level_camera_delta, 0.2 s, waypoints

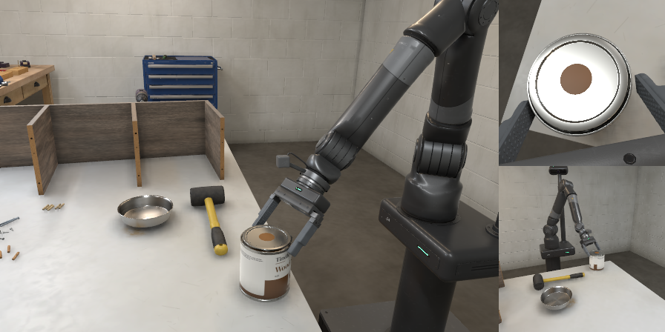R 65 421 722, -57 72 -39, -57 0 83, 110. Camera 535, 1 35 94, 100 -3 0

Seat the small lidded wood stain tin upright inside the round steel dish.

R488516491500500500500
